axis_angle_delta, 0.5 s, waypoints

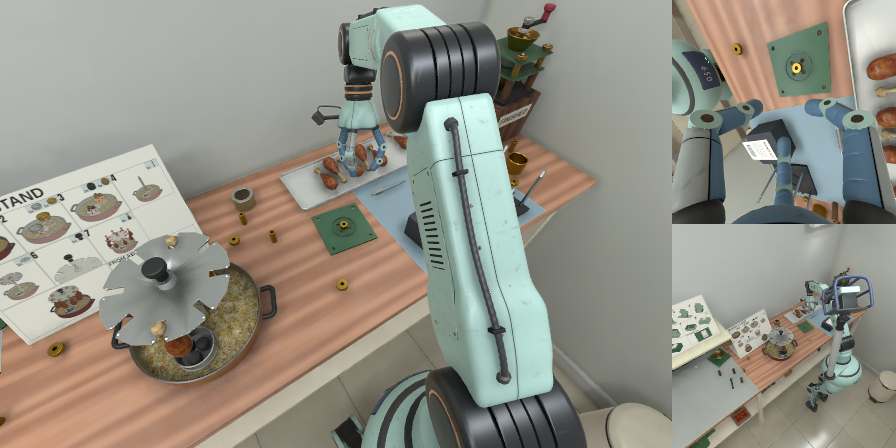R 481 -169 180, -36 19 -91, 54 -75 -37, 55, tips 0 -36 146, 31 18 146, -31 18 146. Base. Head -32 52. Camera 36 170 670, 52 -33 -79, -53 -85 0

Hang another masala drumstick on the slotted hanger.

position: 7.6 -12.2 -7.5; rotation: -0.16 -0.64 0.75 33.5; gripper: 5.5; thumb: 0.0 0.1 0.0; index: 0.0 0.0 0.0; middle: 0.0 0.0 0.0
base: 0.0 0.0 0.0
